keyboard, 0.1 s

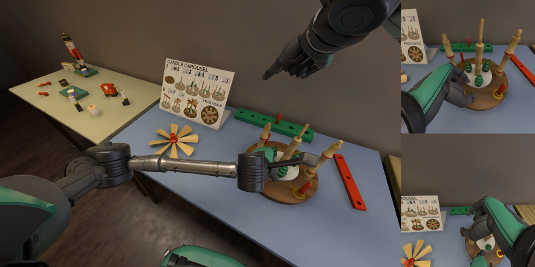R 177 166 362, -36 83 42, 77 2 63, 21, tips 16 22 124, 15 72 126, 6 44 74, -10 41 66, -22 39 60. L 221 424 234, 53 85 -8, -14 -1 -99, 19, tips 15 -23 124, 15 -71 125, 7 -44 76, -10 -39 68, -22 -39 60. Base. Head 15 41. Camera 539, -2 72 69, 100 3 0

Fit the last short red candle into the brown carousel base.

R> d15 f15 w11 e1 l1 x1 L> a4 r5 s15
